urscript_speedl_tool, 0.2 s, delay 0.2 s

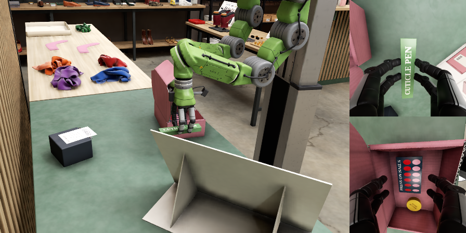R 20 560 1268, -15 99 -5, 95 16 27, 88, tips 18 -52 147, 18 52 147, -18 52 147, -18 -52 147. L 47 508 968, 3 100 -6, 30 -7 -95, 24, tips 18 20 146, 18 -20 146, -18 -20 146, -18 20 146. Base. Camera 637, 2 43 90, 100 -4 0

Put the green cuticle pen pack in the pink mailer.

speedl(in_tool([0.011, 0.036, -0.062, 0.00, 0.00, 0.00]), a=5) # right
rq_move(78) # right
set_thumb([0.000, 0.000, 0.000]) # right
set_index([0.000, 0.000, 0.000]) # right
set_middle([0.000, 0.000, 0.000]) # right
set_ring([0.000, 0.000, 0.000]) # right
speedl(in_tool([0.106, -0.057, -0.015, 0.02, -0.06, 0.72]), a=5) # left
rq_move(237) # left
set_thumb([0.000, 0.000, 0.000]) # left
set_index([0.000, 0.000, 0.000]) # left
set_middle([0.000, 0.000, 0.000]) # left
set_ring([0.000, 0.000, 0.000]) # left
set_base([0.000, 0.000, 0.00])
